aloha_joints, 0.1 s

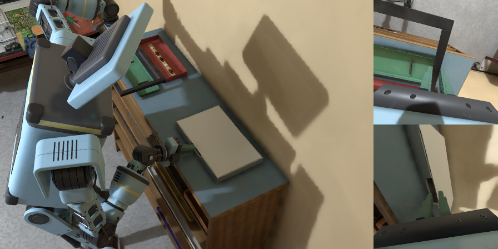R joints 24 5 -48 120 -28 -57 122, 450 26 39, 87 32 -37, 35 13 93, 15. L joints 88 120 -90 100 100 -67 -2, 183 685 73, 1 -1 -100, -34 94 -2, 17. Torso joints 441. Camera 248 -1037 1364, 11 67 -74, 99 -15 2
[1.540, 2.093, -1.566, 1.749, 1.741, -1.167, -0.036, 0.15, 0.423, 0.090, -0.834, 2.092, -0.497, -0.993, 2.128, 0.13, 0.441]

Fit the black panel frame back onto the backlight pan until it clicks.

[1.534, 2.085, -1.553, 1.776, 1.738, -1.169, 0.001, 0.00, 0.445, 0.099, -0.814, 2.123, -0.435, -1.045, 2.095, 0.13, 0.441]
